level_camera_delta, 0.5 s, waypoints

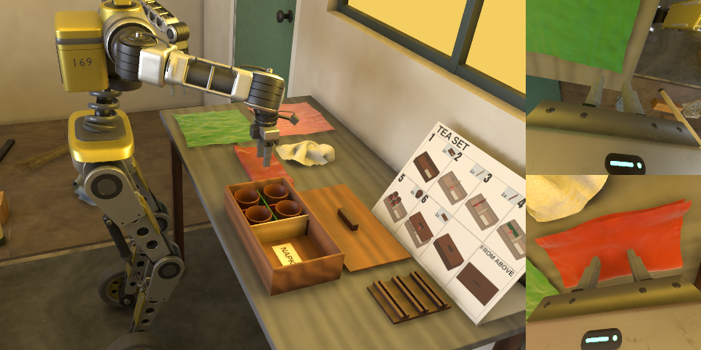R 53 768 1309, 0 100 -1, 33 -1 -94, 48. L -249 701 1629, 0 100 0, -94 0 -35, 32. Base. Camera 803, 4 53 84, 100 -7 0

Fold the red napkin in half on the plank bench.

R500521501501500500500 L500500500 B500500500
